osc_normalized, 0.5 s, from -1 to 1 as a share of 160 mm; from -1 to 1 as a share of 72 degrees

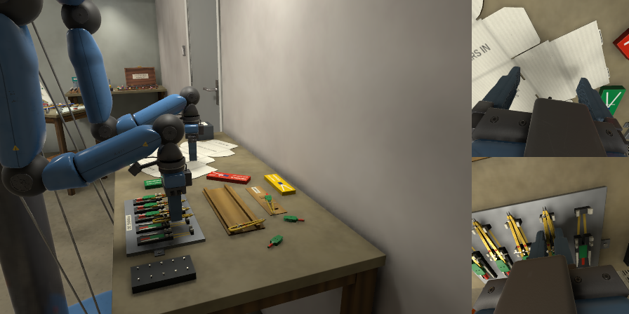R 353 -175 40, 0 0 -100, 21 -98 0, 17. L 400 287 57, 0 0 -100, 0 -100 0, 94. Base. Camera 420 -941 441, 11 94 -31, 99 -13 -2

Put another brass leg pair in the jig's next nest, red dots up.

[0.000, -0.001, -0.045, 0.000, 0.000, 0.000, 0.36, 0.000, 0.000, 0.000, 0.000, 0.000, 0.000, -1.00, 0.000, 0.000, 0.000]
